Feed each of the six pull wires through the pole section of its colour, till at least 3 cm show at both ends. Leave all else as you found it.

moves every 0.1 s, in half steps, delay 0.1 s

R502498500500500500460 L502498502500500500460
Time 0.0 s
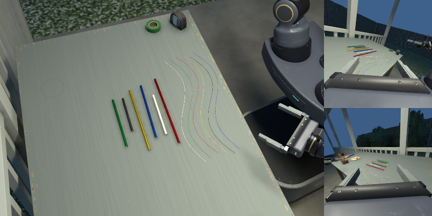C554 R541743564446507416416505555110e617680584 L579760429421507561559480578110e663694424

R495504487502496500460 L489504509496504498460
R480514464506492499460 L470514521490510497460
R465524439510486499500 L453524531483516496500
R457530424512482499460 L447526534481516494460
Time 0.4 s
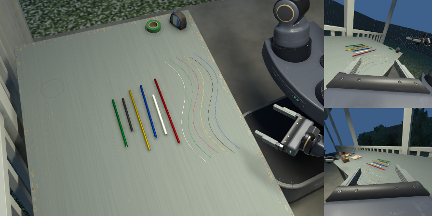C554 R538745559449510415414504552095e616681585 L575762432424511564562483576091e661695424

R452534415512480499460 L447526534481516492460
R450534411514480500460 L448528536483518492460
R450534411514478500460 L448528536481518494460
R450534411514478498472 L449526534481516494461
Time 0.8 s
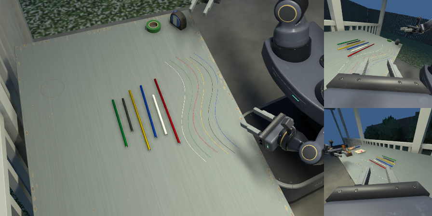C554 R528752541462518409408500538037e606684591 L563768439434523571571489569048e653697422

R450534413514480498500 L449524534481516494500
R452534413514480500500 L449526534481516494500
R450536411514480500500 L447528534481518494500
R450534413514480498500 L449526532483518494500
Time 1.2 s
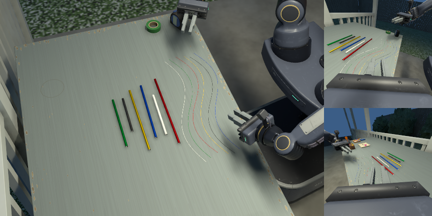C554 R517759522477527407403497523016e590690594 L552773446444536575579495562016e643700422

R450534415516480498500 L449526532483516494500
R450534411516478500500 L449526534481516494500
R450534413514480500500 L449526532481516494500
R450534413514480498500 L449526532481518494500
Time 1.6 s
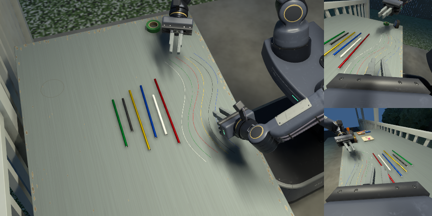C554 R507766504492537407400496508016e572699589 L541779453455548576586498552016e631704424

R450536413514480498500 L453524529483516494500
R450534413514480500500 L459520527483514496500
R453534417514480500500 L473514515490508497500
R450532415514480500500
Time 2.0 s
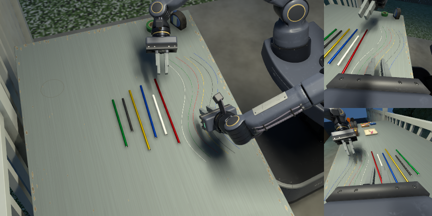C554 R496774486506546411400497492016e556710575 L532784458466558574591500542016e619709430

R453532421514480498500 L500500500
R460528432510484499500
R468528443508486501500
R477534458506490501500
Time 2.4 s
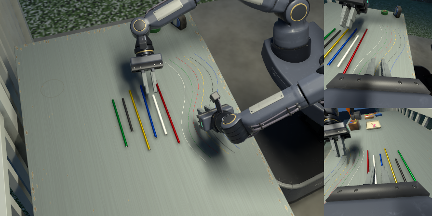C554 R487781471518553417402500479016e546728555 L531785459466559574591500542016e617710431

R487544473504494502500
R493548489 L502498502
R498542496
R500526500
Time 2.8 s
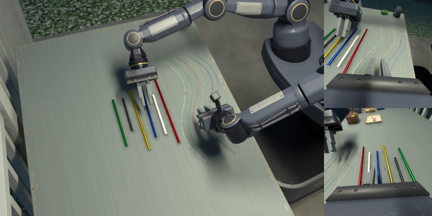C554 R484790466521556420403500474016e542743545 L531785459466559574591500542016e617710431

hold
R502500502
hold
R502498502
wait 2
L504498500
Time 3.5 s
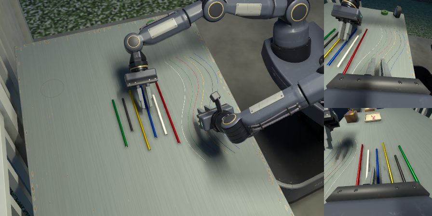C554 R483792466521556420403500475016e542744545 L531785459466559574591500542016e617710431

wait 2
L502498502
hold
R504500502
R504504502
R504508502
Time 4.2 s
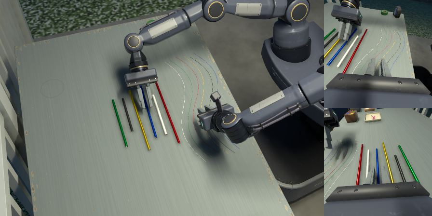C554 R484793466521556420403500475016e542744545 L531784459466558574591500542016e617710431

R504510502
R504508502
R504508502
R502508502
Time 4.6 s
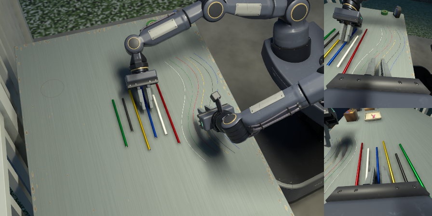C554 R484795466521556420403500475016e542745545 L531784459466559574591500542016e617710431

R502510502
R502510502
R504510502
R502508500
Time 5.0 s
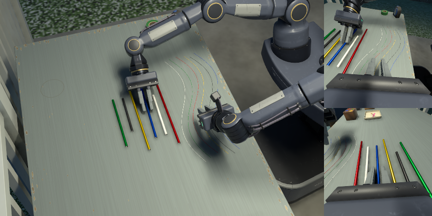C554 R484797466521556420403500475016e541746545 L531784459466559574591500542016e617710431

R502498502
hold
hold
hold
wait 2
